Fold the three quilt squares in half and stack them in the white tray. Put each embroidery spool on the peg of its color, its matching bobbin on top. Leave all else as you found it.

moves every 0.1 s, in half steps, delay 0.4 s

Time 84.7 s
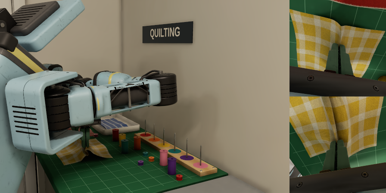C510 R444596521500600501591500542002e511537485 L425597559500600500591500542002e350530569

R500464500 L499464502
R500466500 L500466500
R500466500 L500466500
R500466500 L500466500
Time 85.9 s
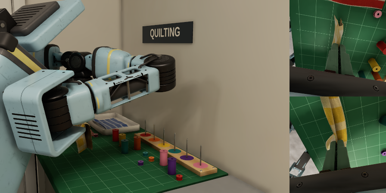C510 R444573521500600500591500542002e509525483 L425574559500600500591500542002e349518567

hold
R500498500 L499498502
hold
L500500500
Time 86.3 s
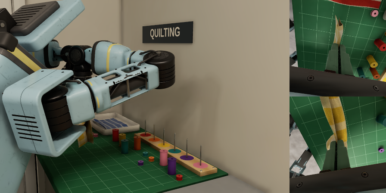C510 R444567521500600500591500542002e509522483 L425567559500600500591500542002e349515566

hold
hold
hold
hold
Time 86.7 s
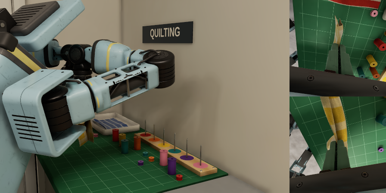C510 R444566521500600500591500542002e509521483 L425567559500600500591500542002e349515566

hold
hold
hold
hold
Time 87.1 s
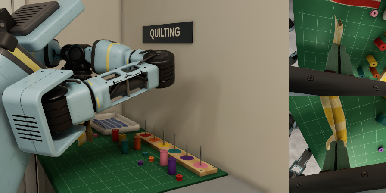C510 R444566521500600500591500542002e509521483 L425567559500600500591500542002e349515566

hold
hold
hold
hold
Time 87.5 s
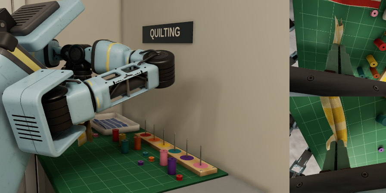C510 R444566521500600500591500542002e509521483 L425567559500600500591500542002e349515566

R500498512501500498500 L497498512501498498500
R499496525502498497500 L496496526502498497500
R496496537501498494500 L493494538503498495500
R496494545503498492500e477486526 L493492545504496493500
R498492553504496493500 L492492551504496493500
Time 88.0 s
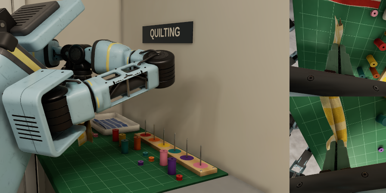C510 R444566521500600500591500542002e509521483 L425567559500600500591500542002e349515566

R497492554504496493500 L491492553504496493500
R496492556505496492500 L492492554504496493500
R496492556505496492500 L492492554505496492500
R496490556505496492500 L492490554505496492500
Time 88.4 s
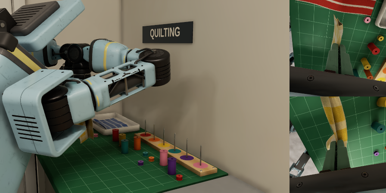C510 R443565529504600502590496544002e505520488 L424566566504600502590496544002e346516567

R496490556505496492500 L491490553504496493500
R496492556505496492500e468488525 L491490553504496493500
R496492556505496492500e466486524 L491492553507496493500
R496490556505496492500 L492492554507496493500
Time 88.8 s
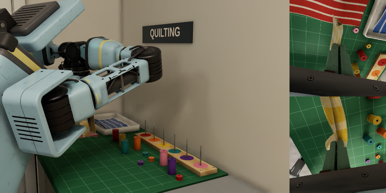C510 R442564541509599505588490546002e499518494 L422564578509599505588489546002e342517568

R496492556505496492500 L492492554505496492500
R496492556507496493500 L491490553505496492500
R496490556507496493500 L491490553505496492500
R496490556505496492500 L492490554505496492500
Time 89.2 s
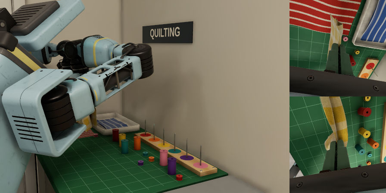C510 R441562553515599508586483548002e491516500 L421562589515599509586483548002e338517569

R496490556505496492500 L492492554504496493500
R496490556505496492500 L491492553504498493500
R497490554505496492500 L492490551505498492500
R495492549505498492500e458492514 L492490547505496492500
